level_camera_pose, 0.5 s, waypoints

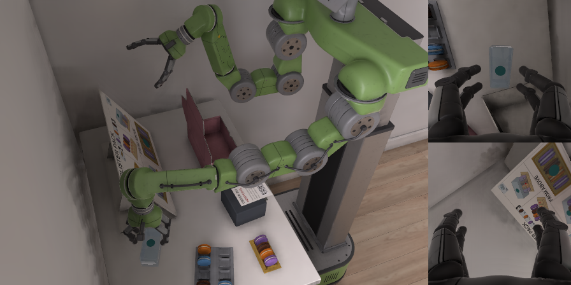R -221 817 1125, -80 58 -16, 58 66 -48, 126, tips 18 -74 147, 18 74 147, -18 74 147, -18 -74 147. L -192 1096 661, 0 100 0, -100 0 4, 66, tips 18 41 147, 18 -41 147, -18 -41 147, -18 41 147. Base. Camera 1192, 0 72 69, 100 0 0
R445704531420558484558566452126t500500500i500500500m500500500r500500500 L452774415500600500400500504066t500500500i500500500m500500500r500500500 B500500500

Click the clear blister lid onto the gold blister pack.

L451789416500600501400500507066
